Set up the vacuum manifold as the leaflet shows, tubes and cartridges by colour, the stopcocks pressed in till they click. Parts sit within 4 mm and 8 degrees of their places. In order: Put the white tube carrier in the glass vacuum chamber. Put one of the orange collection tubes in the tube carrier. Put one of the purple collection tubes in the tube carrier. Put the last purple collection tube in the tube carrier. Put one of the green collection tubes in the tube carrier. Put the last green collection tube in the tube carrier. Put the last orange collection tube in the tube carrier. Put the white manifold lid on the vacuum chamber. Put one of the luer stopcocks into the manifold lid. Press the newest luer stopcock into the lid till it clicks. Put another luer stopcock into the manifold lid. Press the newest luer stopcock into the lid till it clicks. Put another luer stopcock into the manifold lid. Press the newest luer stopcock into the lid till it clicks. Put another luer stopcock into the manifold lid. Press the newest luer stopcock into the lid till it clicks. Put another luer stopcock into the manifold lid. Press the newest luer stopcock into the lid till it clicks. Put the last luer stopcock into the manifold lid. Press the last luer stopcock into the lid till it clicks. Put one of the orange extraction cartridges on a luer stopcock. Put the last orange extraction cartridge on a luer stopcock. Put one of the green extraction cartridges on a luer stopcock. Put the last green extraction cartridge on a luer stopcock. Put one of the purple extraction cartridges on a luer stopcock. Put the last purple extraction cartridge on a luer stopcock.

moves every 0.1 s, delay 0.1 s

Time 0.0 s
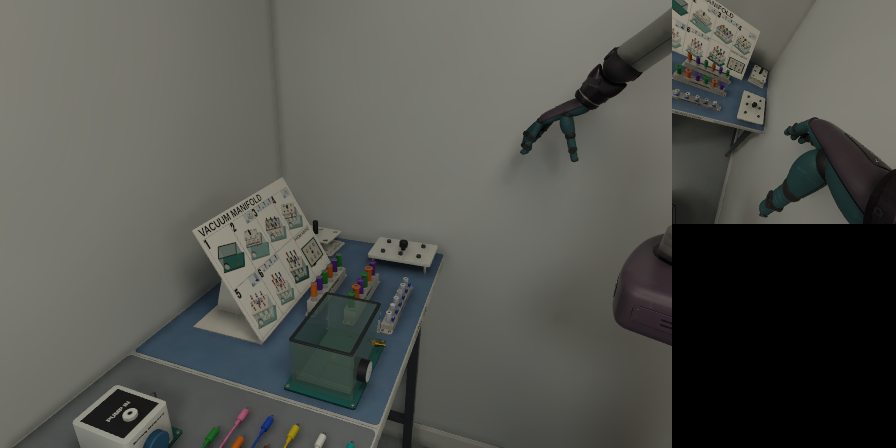C523 R628563514500600500429500570096t515488623i521606624m504606625r487607622l472604602e651470419

hold
R501500499m500498500
Ri498500500m500481499r500489501l500498501
Ri496500500m500456485r500458494l502476507
Ri495500500m502445462r502437467l506446496
Rm502459456r503449447l507439468
R500499500i498500500m502482469r502476456l505461455
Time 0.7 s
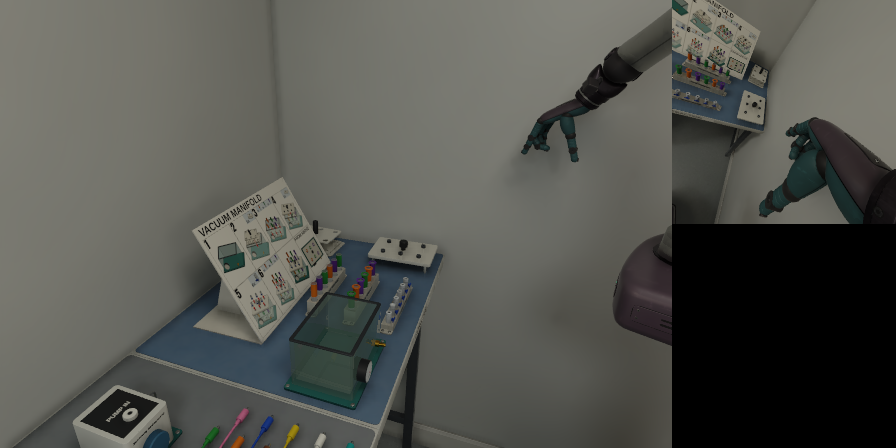C523 R628563513500600500429500570076t515488623i517605624m505553600r488551603l476563606e651470419

Rr501496479l501489465
Rm500499493l500501483
Rr500500498
Rr500501496l501500497 B504499504
B515496513
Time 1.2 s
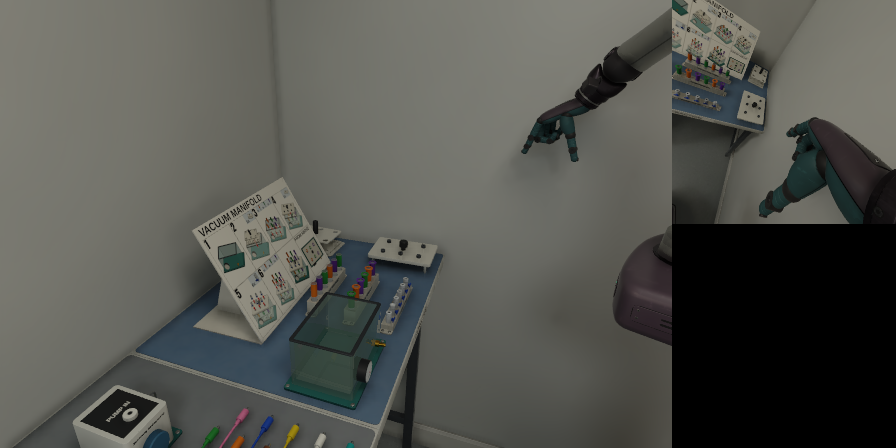C523 R628563514500600500429500570072t515488623i516605624m506544575r490539569l478539561e651470419

Rr500500498 B530493526
Rr500500499 B543491537
B553489546
B558488550
B558488551
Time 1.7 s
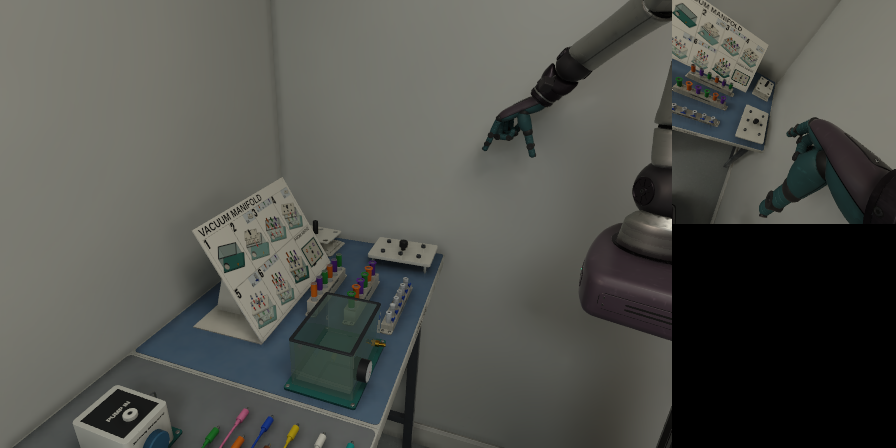C523 R603563526500600500420500561072t515488623i516605624m506544575r490540566l479539560e640470432

R501500499 B554489548
B546491542
B535493532
B521495519
hold
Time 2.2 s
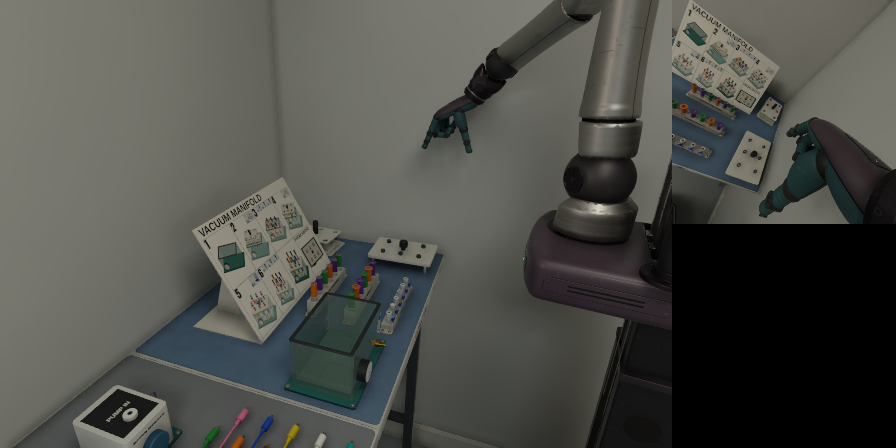C523 R569563536500600500412500548072t515488623i516605624m506544575r490540566l479539560e619470450

hold
hold
hold
hold
hold
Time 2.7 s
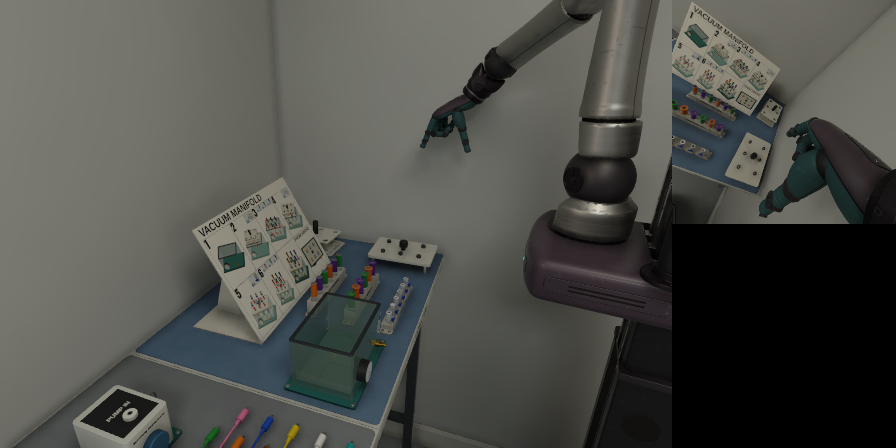C523 R570563536500600500412500548072t515488623i516605624m506544575r490540566l479539560e618470451

hold
hold
hold
R501502500
R501508500e500508500
R501516500e500517500
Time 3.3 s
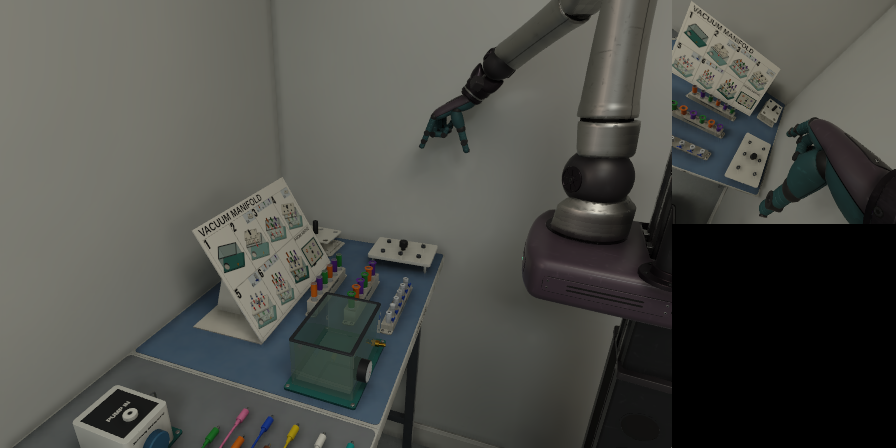C523 R569563536500600500412500548072t515488623i516605624m506544575r490540566l479539560e618470452

R501524499e500524500
R500529499e500526502
R500530499e499526502
R501528500e500526501
R501526500e500526501
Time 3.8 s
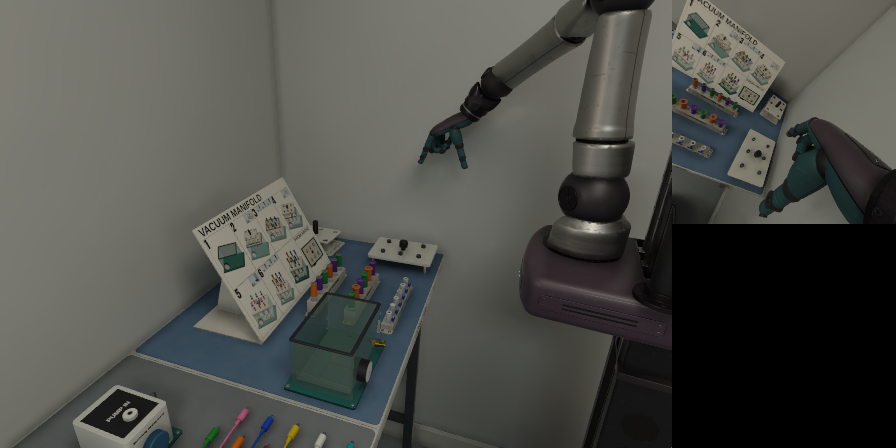C523 R569575536500600500412500548072t515488623i516605624m506544575r490540566l479539560e617479452

R501525500e500525500
R501524500e500525500
R500524500e500525500
R501523500e500525499
R501524500e500525499
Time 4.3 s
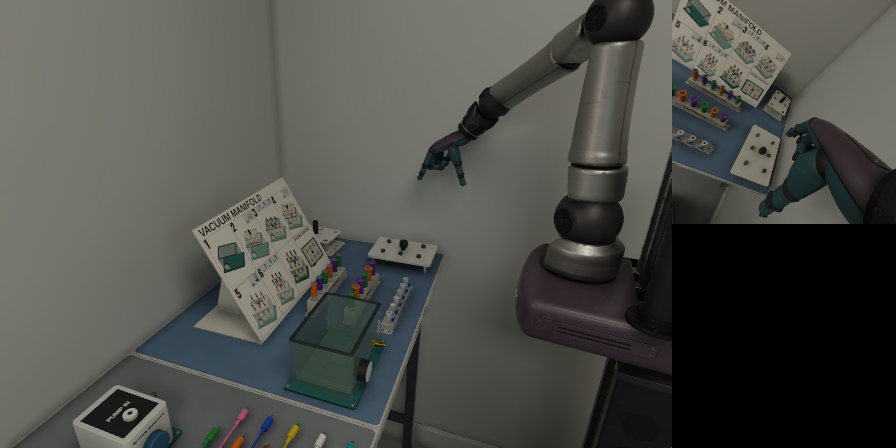C523 R569586536500600500412500548072t515488623i516605624m506544575r490540566l479539560e617490453

R501522499e500525498
R500518499e501525497
R500511499e501517497
hold
R501501500
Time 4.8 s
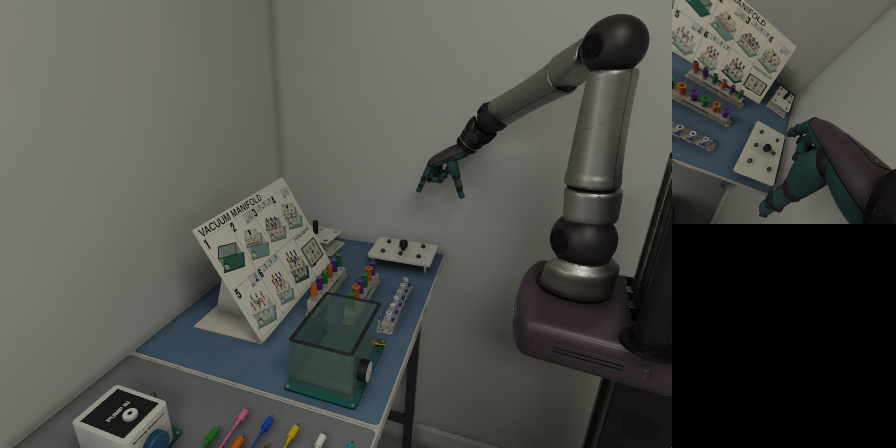C523 R569594536500600500412500548072t515488623i516605624m506544575r490540566l479539560e618501452

hold
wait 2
R495501504t500508502i500493502
R489503509t500512501i500489501
R478509517t500511501i500488501
R469514524t500511500i500488500
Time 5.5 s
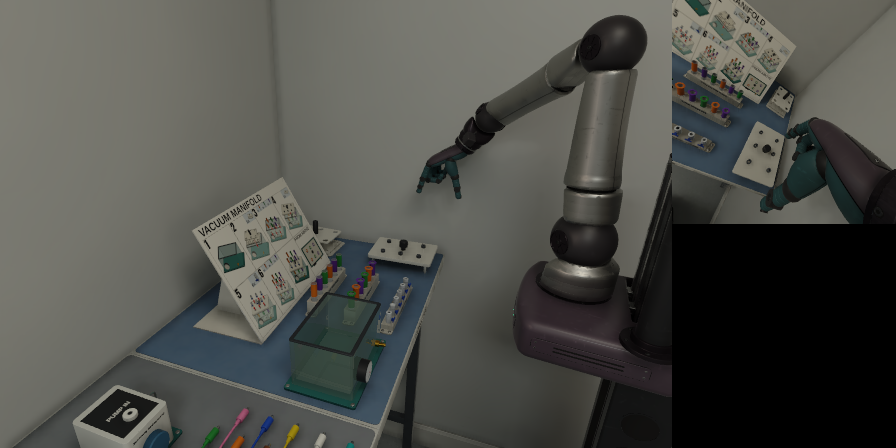C523 R568595537500600500412500548061t515495625i516599626m506544575r490540566l479539560e617502453

R460520529502500499500t500511500i500488500
R454522532504500498500t500512500i500488500
R450523531506499497500t500511500i500488500
R448523531508499497500t500510500i500489500
R447523530510499496500t500510500i500495500
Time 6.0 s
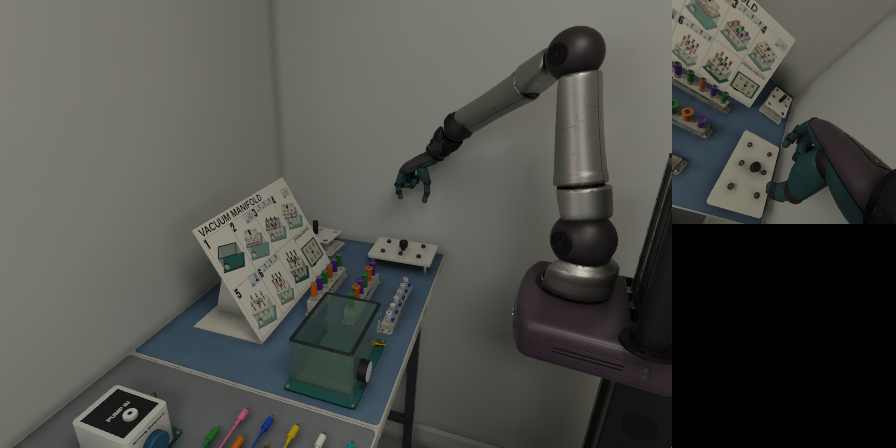C523 R550603550503600503412501547035t515512625i516580625m506544575r490540566l479539560e609506471

R447522529510500496500t500498500
R446521528510500496500t501513498i501484497m500500498r500500498l500500499
R446520527510499496500t500503500i499498500m500500499r500501500
R445519526510499496500t501520496i501483496m500500499r500500499l500500499
R445518526510499496500t499497500i499507501m500500501r500500501l500500501
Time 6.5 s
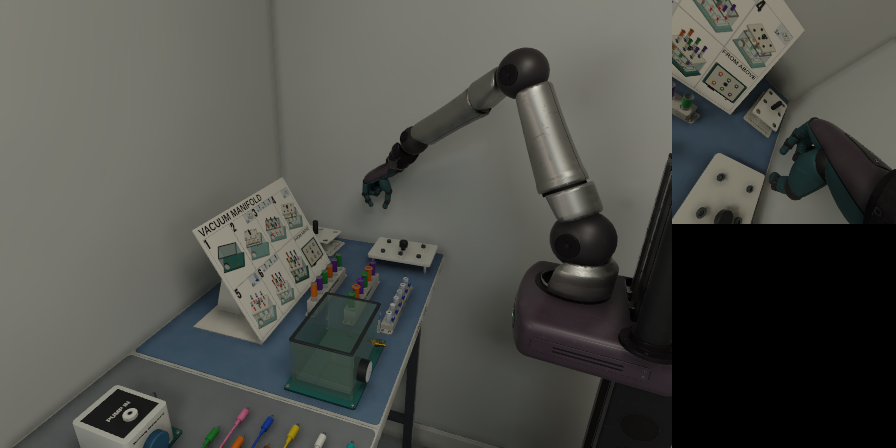C523 R526613564509598516411501546015t516524624i516566624m506543573r490540565l479539559e591515484

R444517525509500496500
R443517525i499510502
R443516524504500499500t500496501
R444515524
R447514522
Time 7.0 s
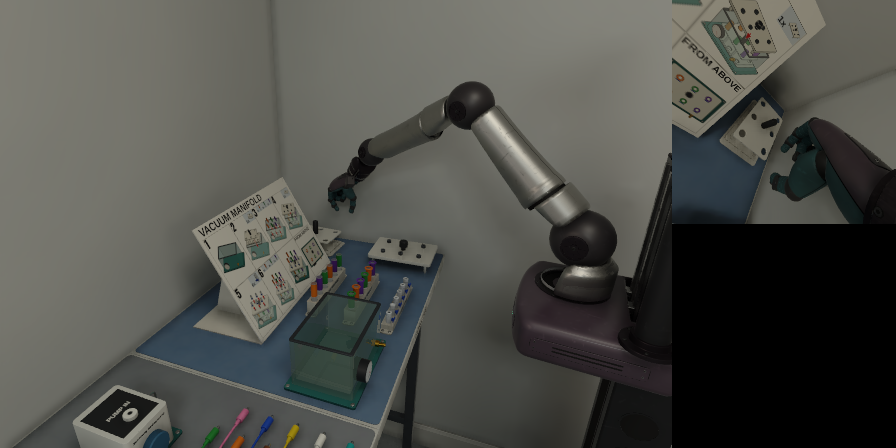C523 R501621576514595526411501546021t515522624i515572625m506543574r490540566l479539560e569532489

R452513519
R464511512
R476509507
R488504503
hold
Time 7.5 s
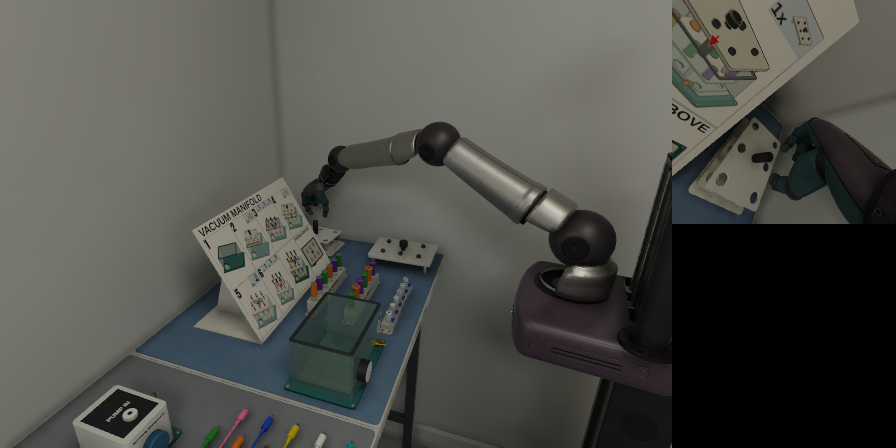C523 R482627583514595527411500546021t515521624i515572626m506543574r490540566l479539560e557553495

R500499501
hold
hold
hold
hold
hold
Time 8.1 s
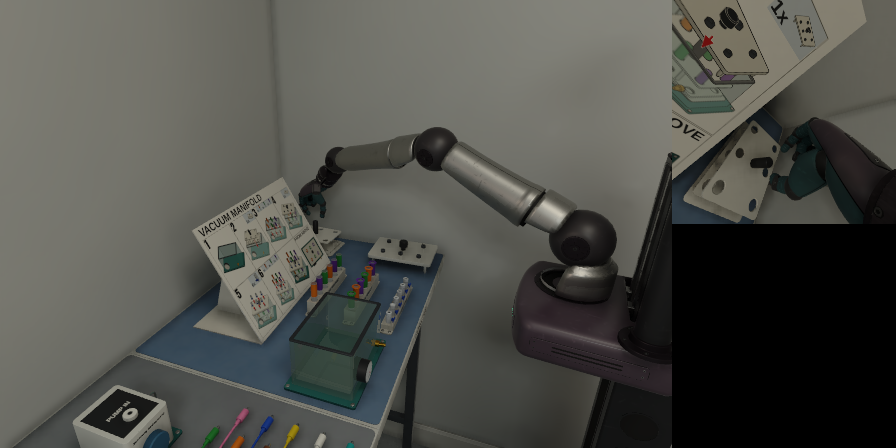C523 R480628584514595527411500546021t515521625i515572626m506543574r490540566l479539560e556555496

hold
R502498499
R503498499
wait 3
R500502499
R499506498500499499500
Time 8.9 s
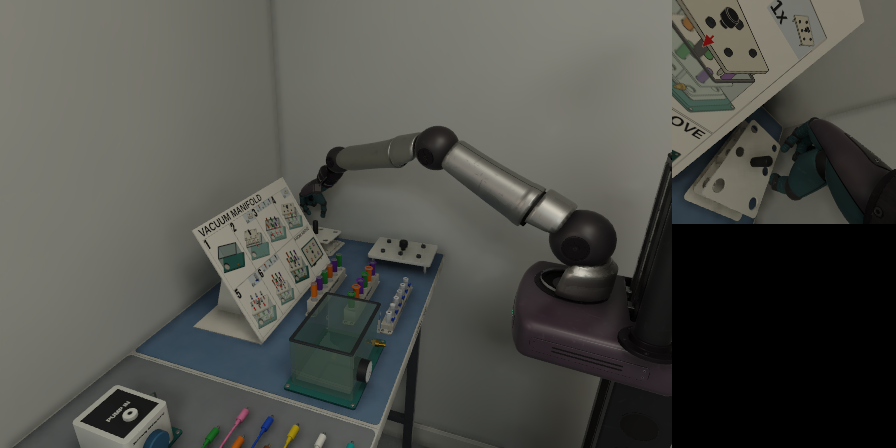C523 R481627584514595527411500546021t515521625i515572626m506543574r490540566l479539560e556554495

R499512498
R500517499
R501519499
R501517499
R501511499
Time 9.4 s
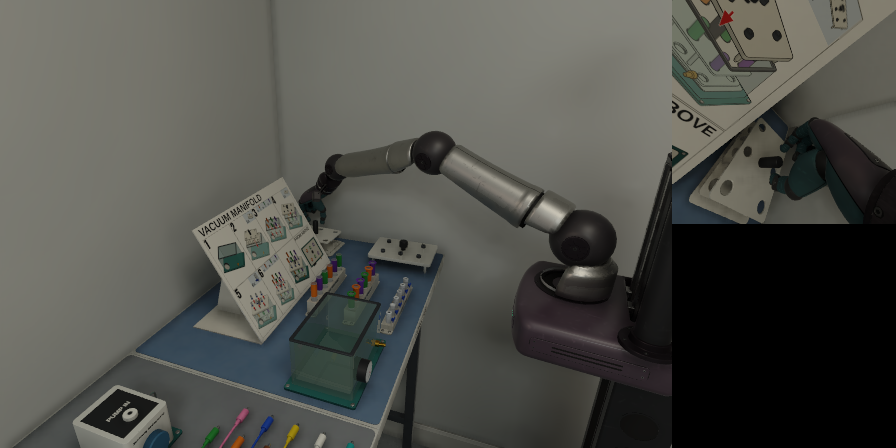C523 R480634583515595527411501545021t515521625i515572626m506543574r490540566l479539560e555557496

hold
hold
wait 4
R501499500t500507500i500495500
hold
R501500500t500506500i500494500
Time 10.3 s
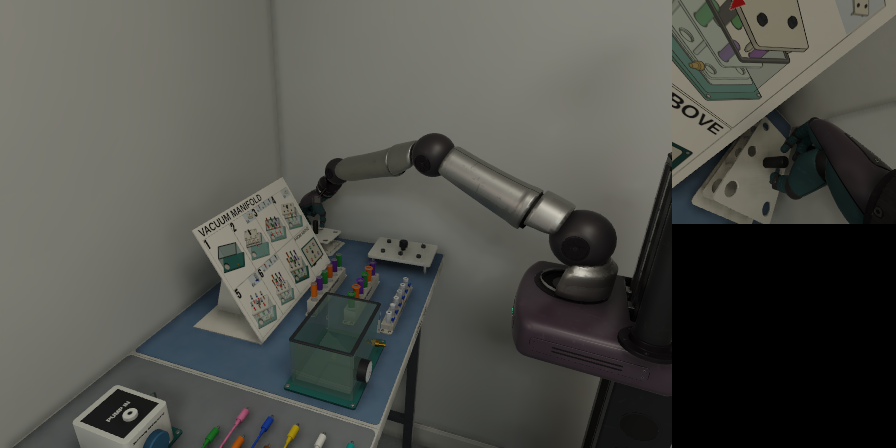C523 R480636583514595528411501545017t515524625i515570626m506543574r490540566l479539560e555558496

Rt500505500i500494500
Rt500505500i500494500
Ri500494500
Rt500505500i500494500
Rt500500499i501494500
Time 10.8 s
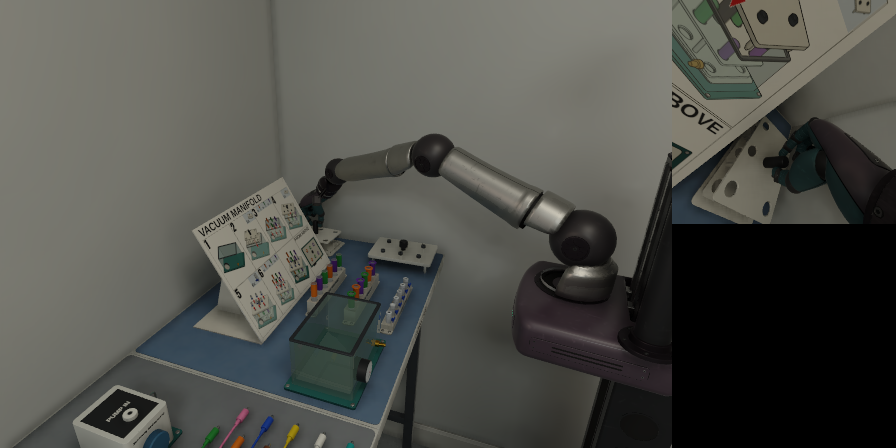C523 R480636583515595528411501545007t515531625i515562626m506543574r490540566l479539560e555559497

Rt500506498i501493498r500500499l500500499
Rt501513496i502488495m500500497r500500497l501500497
Rt502520494i503484493
R501497499m500500497r500500497l501501497
R501490499m500500497r500500497l501500497
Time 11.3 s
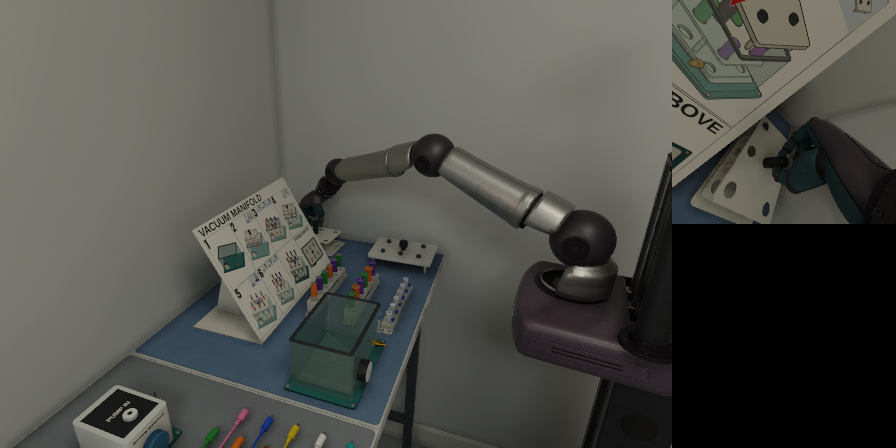C523 R480636583515595528411501545004t515532624i516560625m506544572r490540564l479539557e555559497

R501481499i502484494m500500497r500500497
R501465500m500500497r500500497l500500498
R501452499e503485494
R502440499m500500497r500501497l500500498e505481493
R505435498e507479493
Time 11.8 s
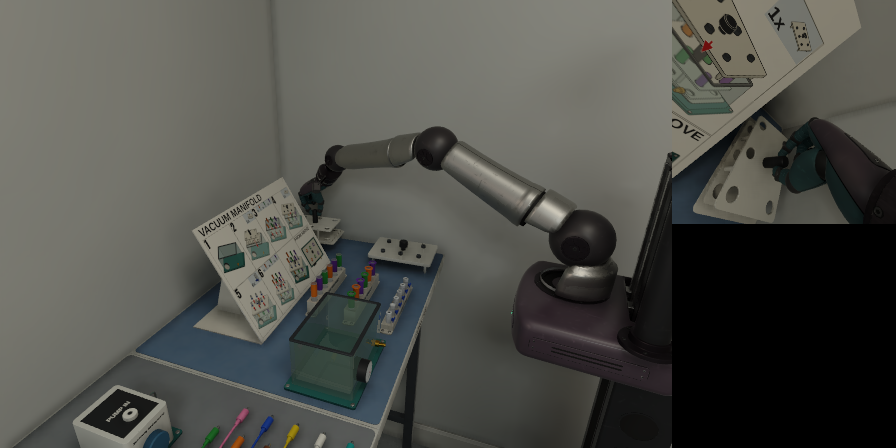C523 R480624583514595528411500545004t515532624i516560625m506544568r490540560l479540554e556554495

R512434496t503518494m500500497l500501498e512473493
R520436493500499500500m500500497r499501498e517466490
R530444485500495500500e525454484
R537452476500491500500
R541465464500485500500m500501499r500502499l500501499
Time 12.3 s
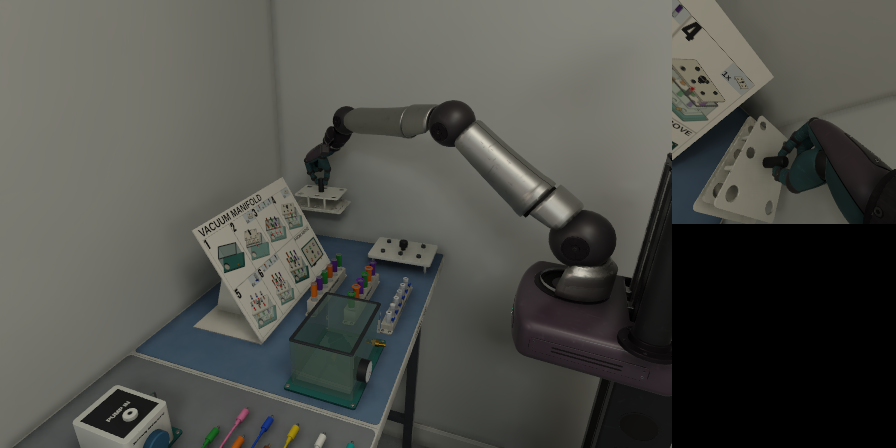C523 R487597580513595528409500542004t515532624i516560625m506544564r490541557l478541552e562540490

R540476453500481500500
R535486444499478500500
R530493440499478500500
R524498437499477499500
R520501435500477499500
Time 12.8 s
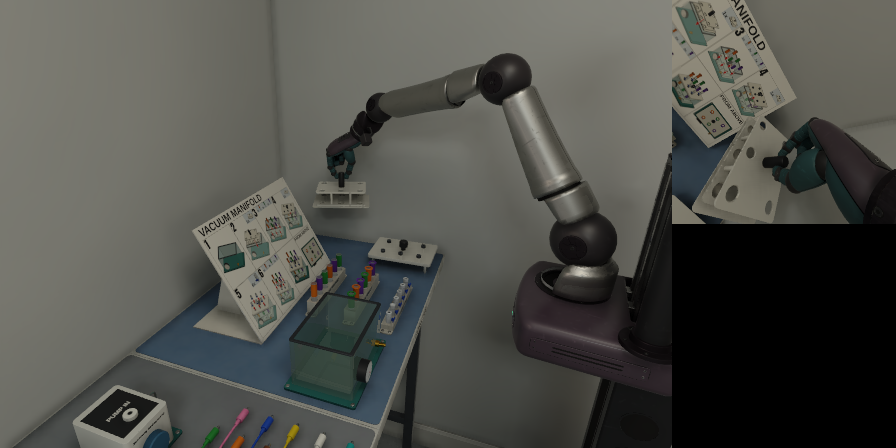C523 R503589558504595531401500513005t515532624i516560625m506545563r490543556l478542551e584516480

R516502434500477500500
R513503434499478500500
R510504434499478500500
R507505434499478499500
R505506434499478500500
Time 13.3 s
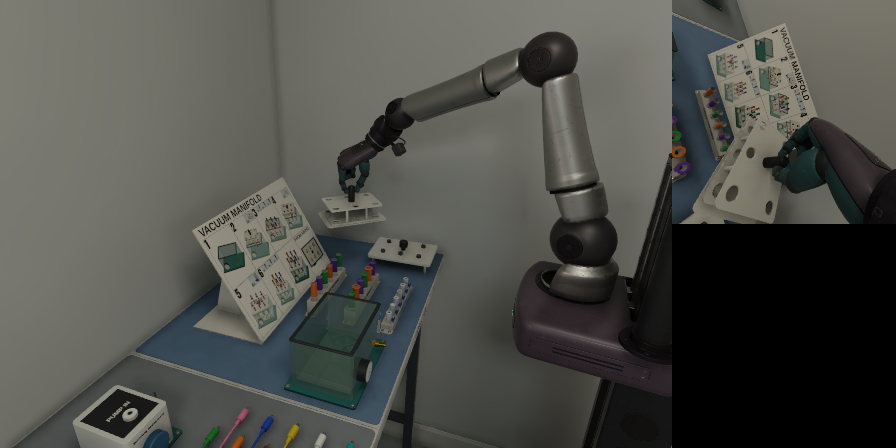C523 R509590529494595531402500479005t515532624i516560625m506545563r490543556l478542551e599507470

R503506434499478500500
R501506434499478500500
R500506434499478500500
R498505434500478500500
R497506435500478500500
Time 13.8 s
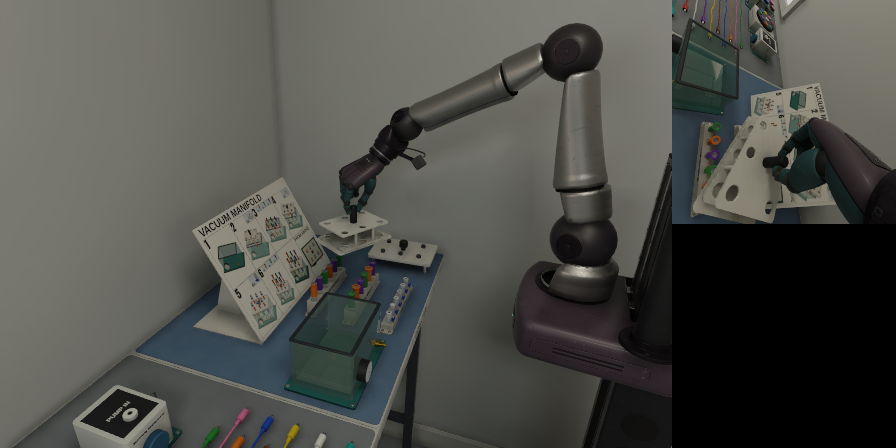C523 R509593500484595527415500447005t515532624i516560625m506545563r490543556l478542551e606504463

R496506435500478500500t504518494
R495507435499478499500
R493506435499478500500
R492507436499478500500
R492507437500479500500
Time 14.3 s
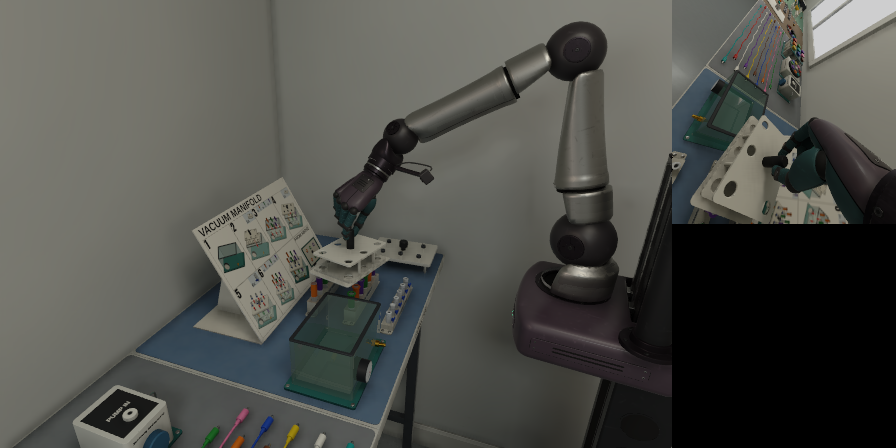C523 R505597470476595520438501422005t516532624i516560625m506545563r490543556l478542551e606503460

R491508439500480500500
R491508444500484500500
R492508451499488500500
R493509460499493500500
R495509468499496501500e486503498
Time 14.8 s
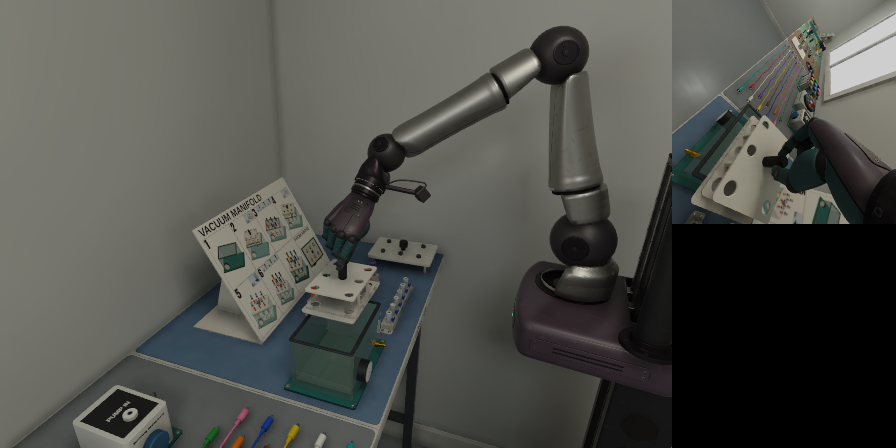C523 R501601445472595514459501409005t517532624i516560625m506545563r490543556l478542551e599505462

R496509478500498501500
R498508487
R500505494500500500500
hold
R502499500
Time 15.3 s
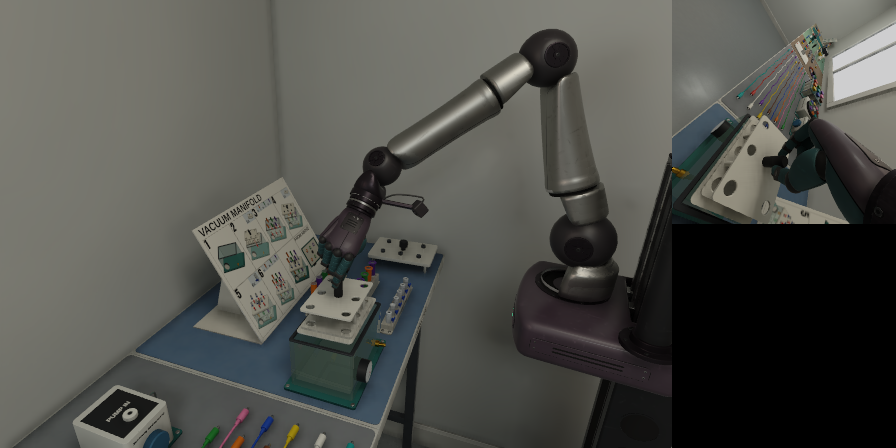C523 R499605437472595513462501408005t517532624i516560625m506545563r490543556l478542551e595506462

hold
hold
hold
hold
hold
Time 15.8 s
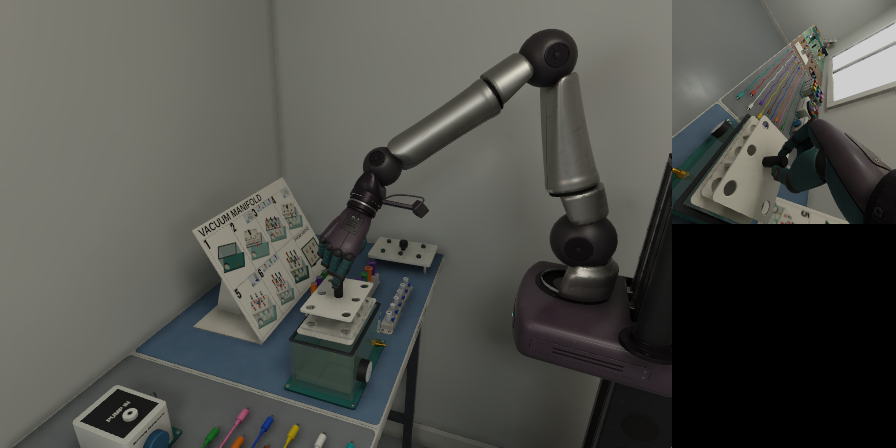C523 R499605437472595512462501408005t517532624i516560625m506545563r490543556l478542551e595506462

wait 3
R501499501
Rt501518494
hold
hold
R501499502501500500500
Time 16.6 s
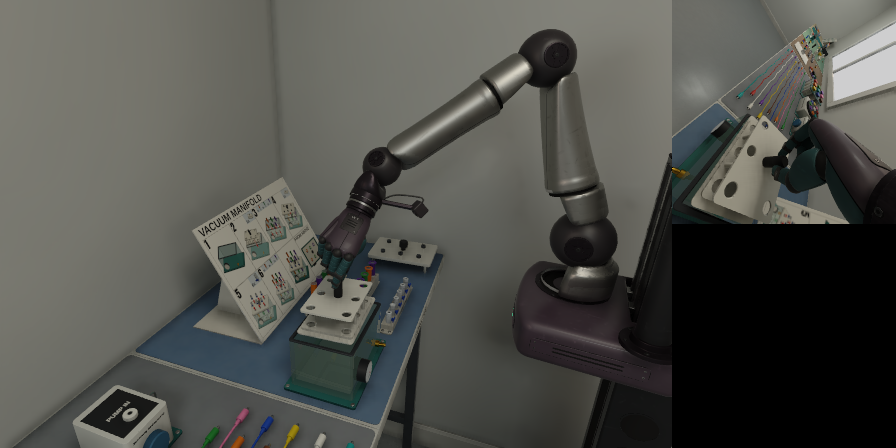C523 R499605437472595512462501408005t516532624i516560625m506545563r490543556l478542551e594506462

R500501502502501500500
R500505502
R501512501
R502522501
R502531501
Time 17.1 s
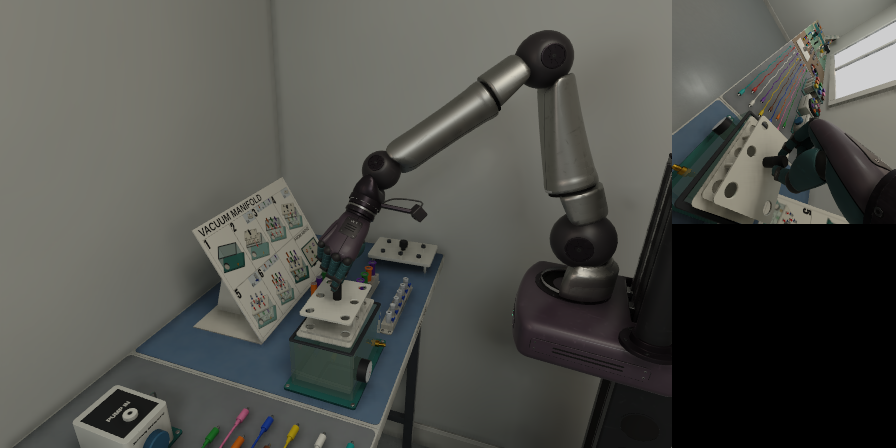C523 R498608438472595514461503408005t516532624i516560625m506545563r490543556l478542551e593507462

R501538500
R502542500
R502541500
R502537500
R502529501
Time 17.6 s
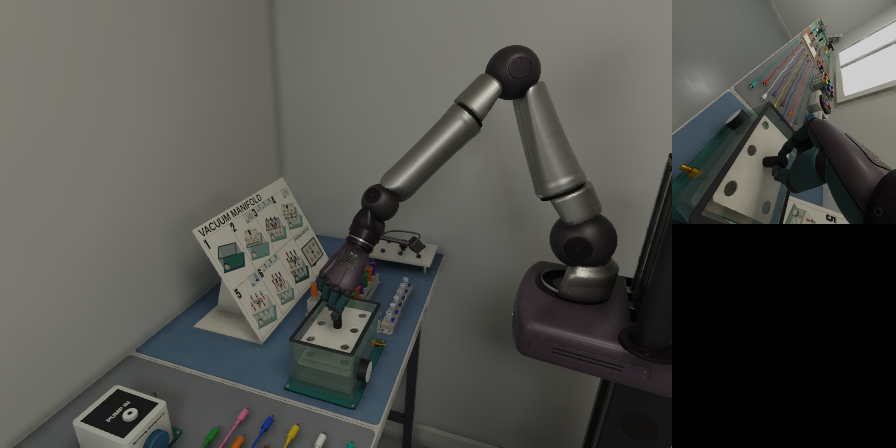C523 R498626438472595514461502408005t516532624i516560625m506545563r490543556l478542551e583513470

R502520500
hold
R501503500
hold
hold
hold
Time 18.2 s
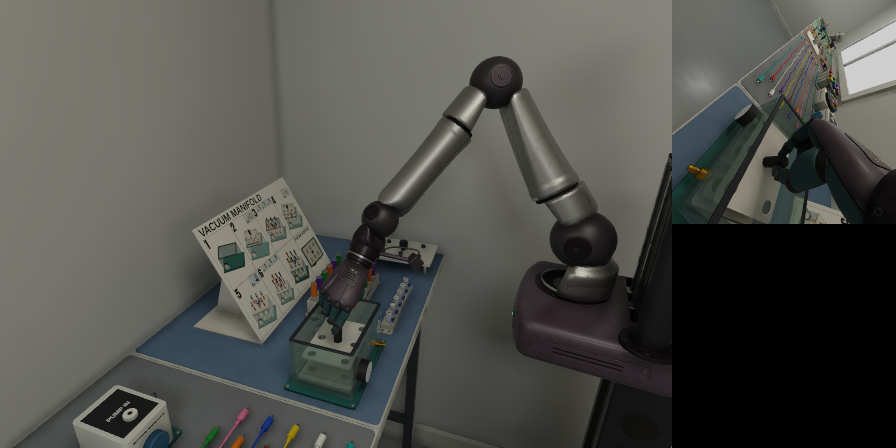C523 R498633438472595514461502408005t516532624i516560625m506545563r490543556l478542551e578518476

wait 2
Rt501509497i501492497
Rt500499500i500499500
Rt500498500i500502500
R501497501t500496500i500504500
R502491501t500495500i500506500m500500502r500499502l500499501
R502483501i499505500m500497504r500497503l501497503
R502473505500502501500t499498500m500499507r500498506l501498505
R501467512500505501500t499500500m500500506r500499504
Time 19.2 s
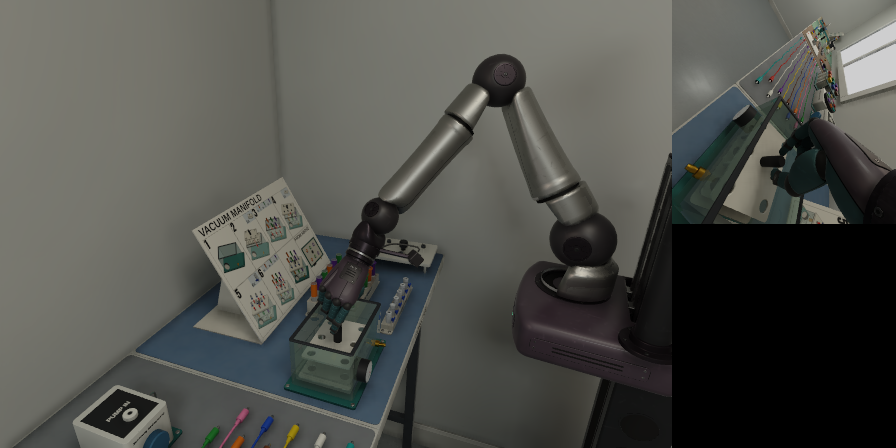C523 R498630438472595514461502408013t516527624i516566626m506544565r490542558l478540552e580516474

R501469528501510502500m500500504l500500502
R499477543502514503500i500499500m500500502r500500502l500500502e524487490
R496488556502518504500m500500502r500500502
R492497561502519504500m500500502r500500502
R489506561502520504500m500500502r500500502l501500502
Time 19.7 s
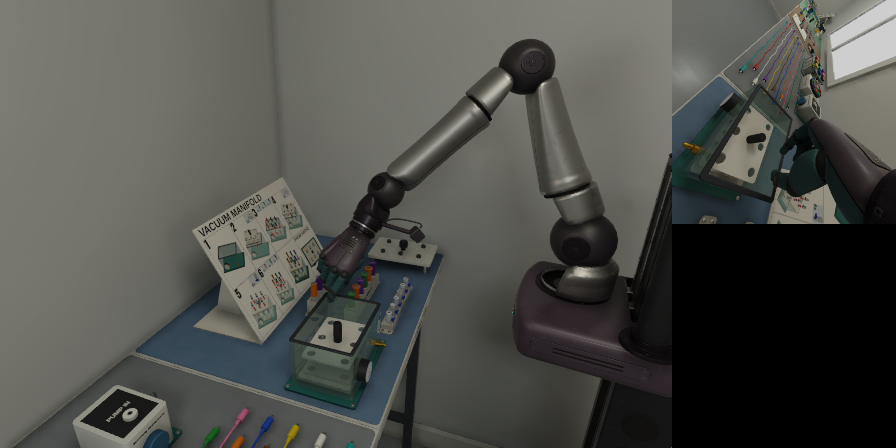C523 R497619451471594521447502415014t515526624i515567626m506543571r490540563l478539557e590510470

R485513559503520504500m500500502r500500502
R481519556503520504500r500500502
R479524552503519504500l500500501
R478528544502517504500m500501501
R480530534502513503500
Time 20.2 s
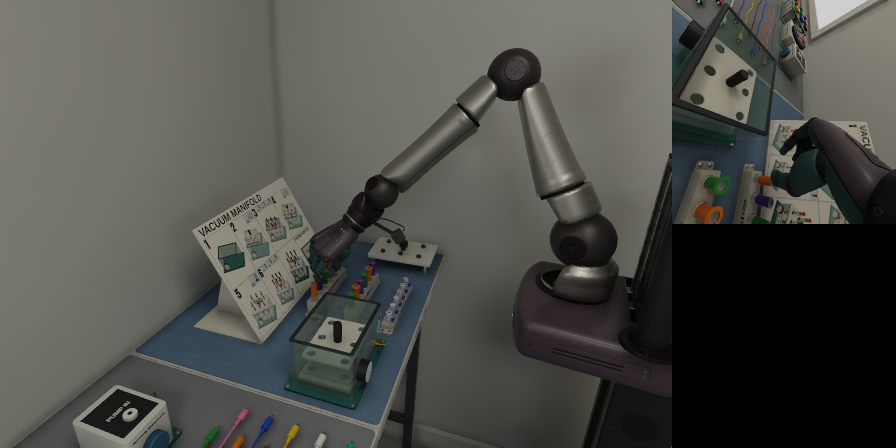C523 R490625478474591532424501435013t515526624i515567626m506543573r490540565l479539559e586515479

R486528521501508502500
R492522511
R498512504
hold
hold
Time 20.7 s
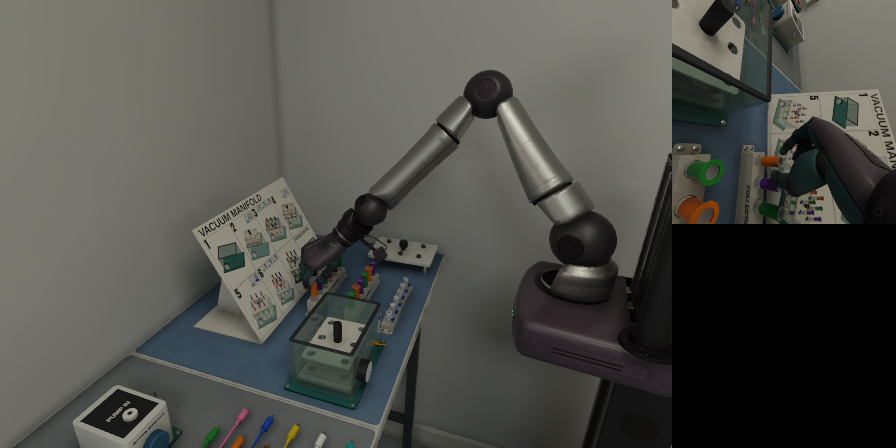C523 R484636488476590536416500445014t515526624i515567626m506544574r490541566l479539559e580525490

R501500499
hold
hold
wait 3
R501500500t500506500i500494500
R501501499
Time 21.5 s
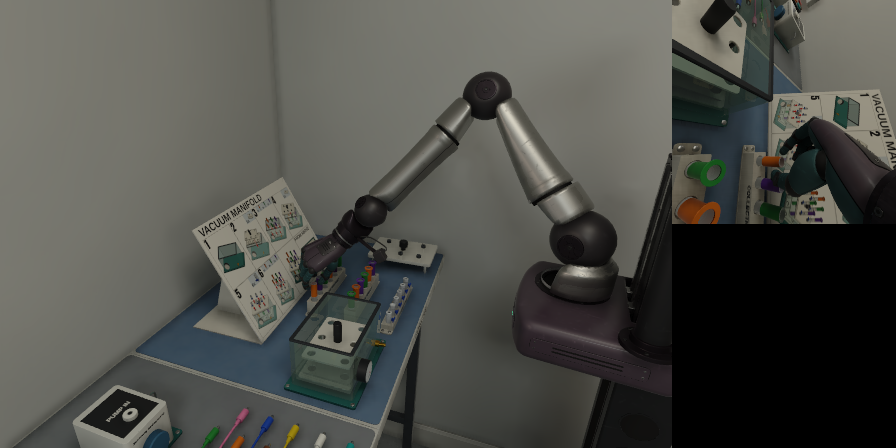C523 R484637487476590536416500445014t515526624i515567626m506544574r490541566l479539559e579526491

Ri500494500
Rt500505500i500494500
Rt500505500i501494500
R501498500t500502499i500497499
R501492500t501506498i501493497m500500499r500500499l500500499
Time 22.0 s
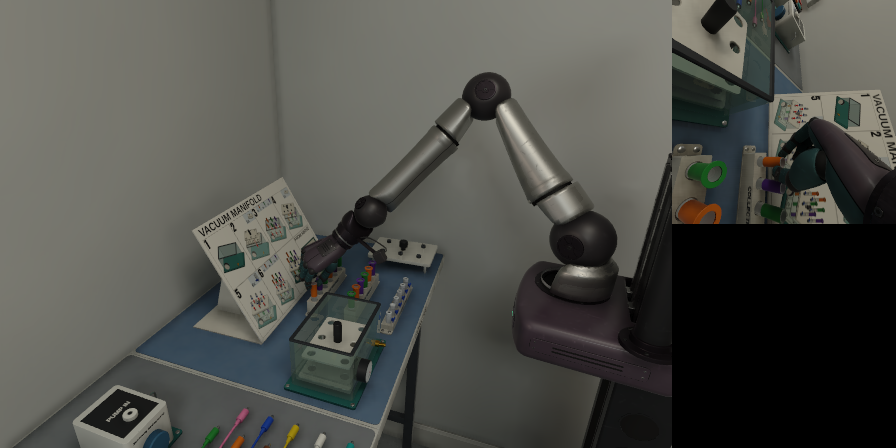C523 R484637487476590536416500445004t515533625i515560626m506544574r490541566l479539559e579526491

R501483500t501510497i502489496m500500497r500500497l501500497
R502469500500498500500t501512496i502489496
R503458499500494500500t501513496i502489496m500500497r500500497l501501497
R504452496500488500500m500500497r500500497l501500497e515473466
R506452492500483500500i502488496m500500497l500500498e517478472
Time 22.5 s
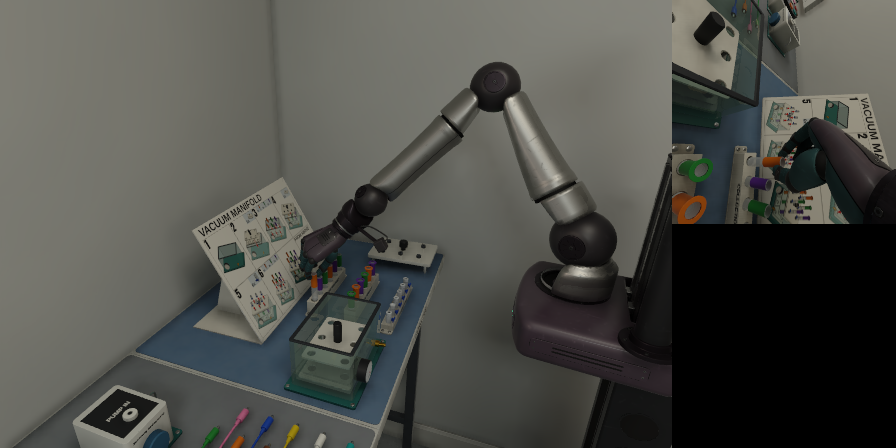C523 R484628487475590536418500443002t515534624i516559625m506544571r490540563l479539556e582519483

R507454487500480500500m500500497r500500497l500500498
R509458481500478500500
R511465473500478500500t501511497m500500497r500501497l500501498
R512472467500478500500
R511481461500478500500
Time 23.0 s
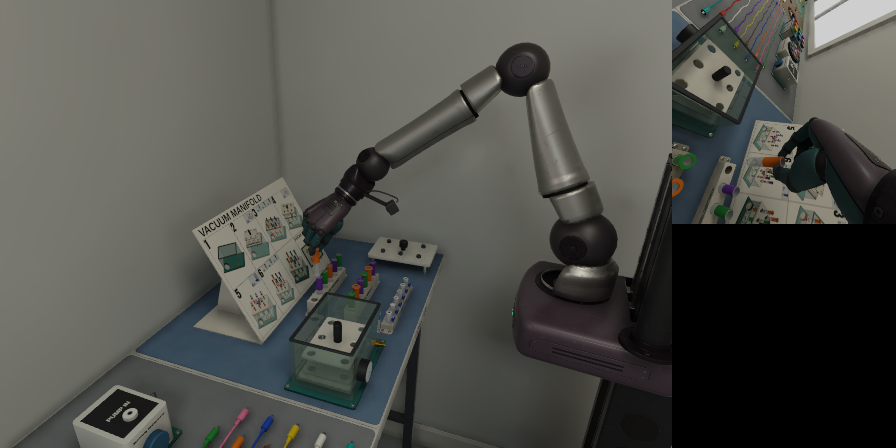C523 R486609480465590527438500421002t515534624i516559625m507544567r490541559l479540553e590511474

R510488459500478500500m500500497r499501498l500501499
R509495457500478499500
R507499456500478499500
R505503455500478500500
R502506455499478500500
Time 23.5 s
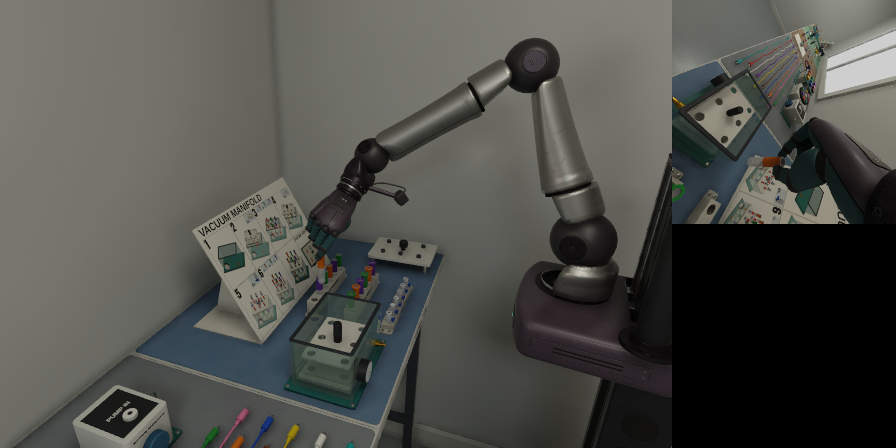C523 R490604461459590515468501405003t515533624i516558625m507544563r490542556l478541552e592510472

R500509455499478500500
R498510456500479500500
R495513457500479500500
R494516459500479500500
R492521464499481500500
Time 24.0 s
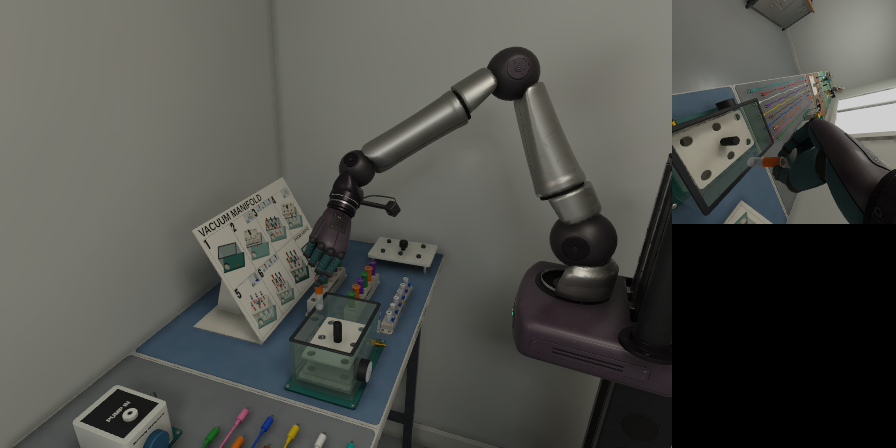C523 R489608441456590500501501400003t515533624i516558625m507544563r490542556l478541552e583514474

R492524470499484500500e467521501
R494524481499490500500e474517501
R497520490500495500500e482512501
R500512498
R501505500
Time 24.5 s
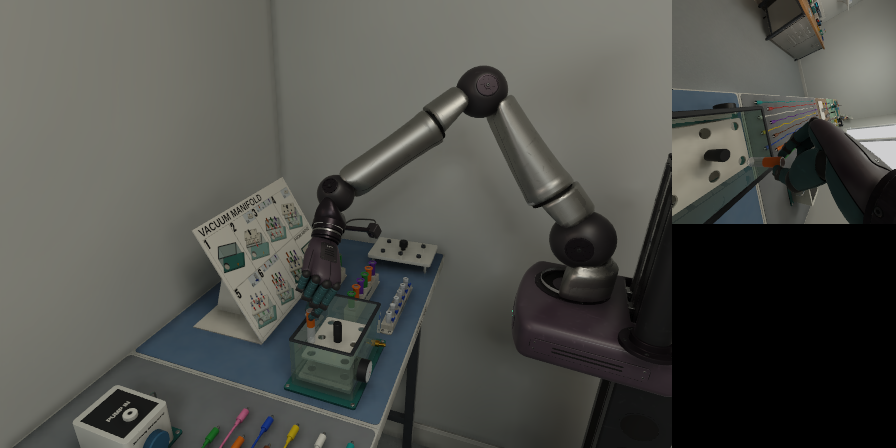C523 R486618428458590490522500403003t515533624i516558625m507544563r490542556l478541552e571522475

hold
hold
Rt502512496m500501499r500501499l500501499
hold
hold
R501500501498500500500
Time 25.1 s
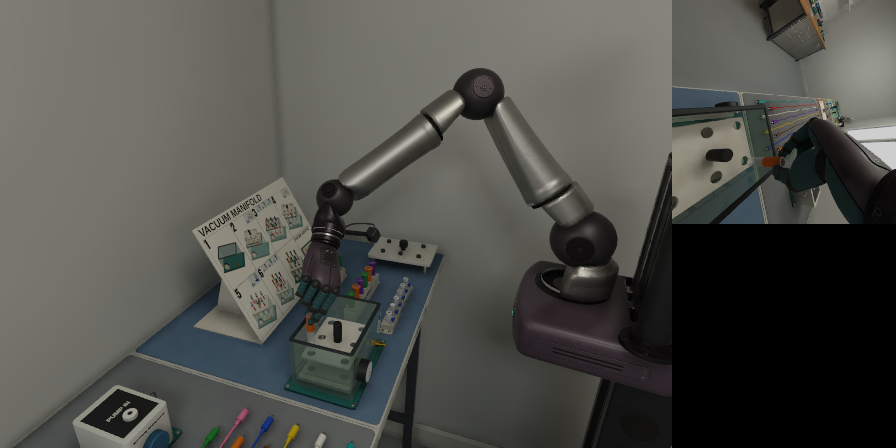C523 R486619428458590490523500403003t516534624i516559626m507545563r490543556l478542551e570523476

R501501502497500500500
R501507502
R502514501
R502524500
R501530500
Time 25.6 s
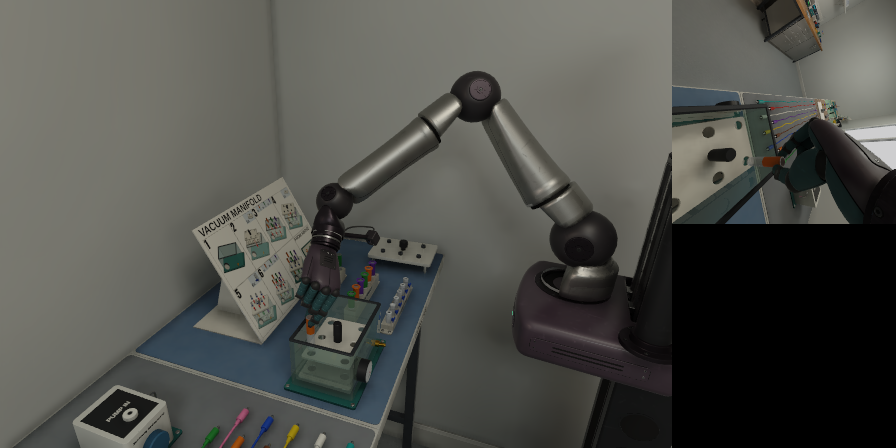C523 R485622428458590488523497403003t516534624i516559626m507545562r490543555l478542551e569525478

R501529500
R501522500
R502512500
hold
hold
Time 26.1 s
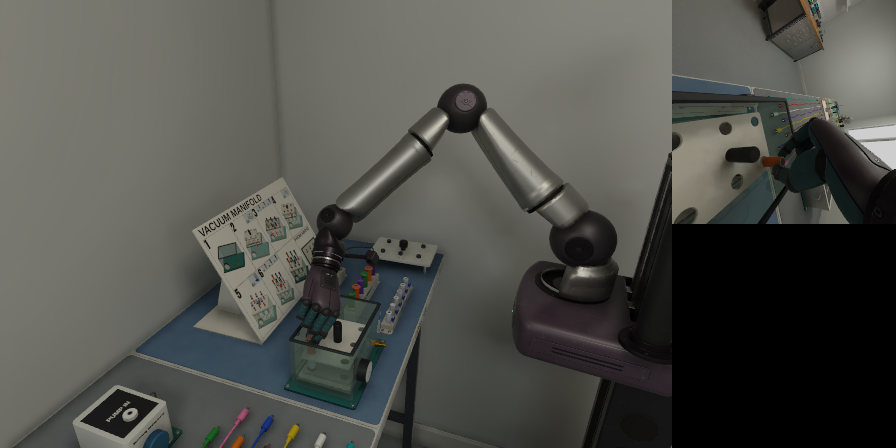C523 R485633428458590488523497403003t516534624i516559626m507545562r490543555l478542551e564531481

hold
hold
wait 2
Rt500506498i500494498
R501500501t499500500i500499500
Rt500498500i500502500
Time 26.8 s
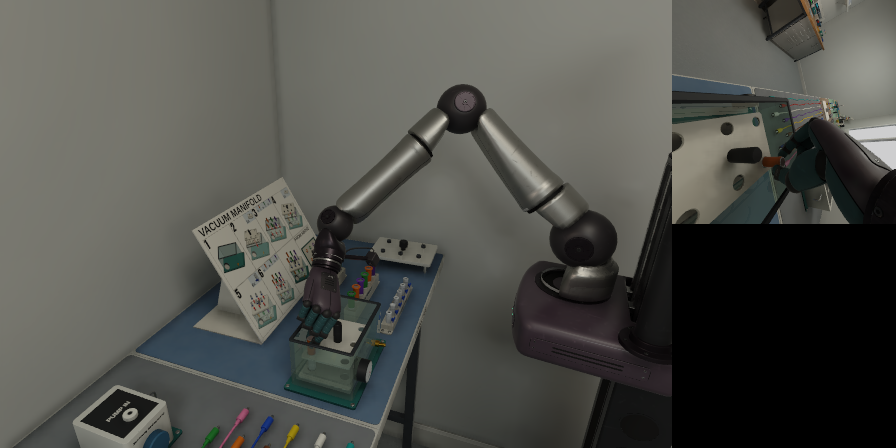C523 R486633428458590488523497403004t516533624i516559626m507545562r490543555l478542551e564531481

R501498501t500496500i500504500
R502491501499501500500t500495500i499507500m500500502r500499502l500499501
R503483502499503499500i499506500m500497504r500498506l501497503
R507474507497507496500t500498500i500503500m500500505r500499505l500499504
R510469511496511493500m500498505r500499503l501498504
